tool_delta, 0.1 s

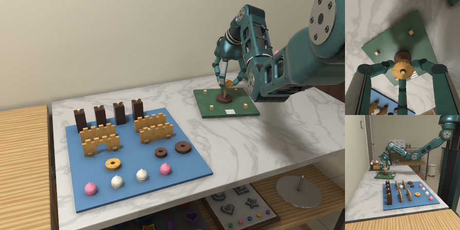R 189 426 927, -1 100 0, 58 0 -82, 45, tips 0 -30 152, 27 16 152, -27 16 152. Base. Camera 514, 0 52 85, 100 0 0

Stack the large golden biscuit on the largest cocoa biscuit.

R500500520500500500485t500508497i491494497m510494496 B500500500
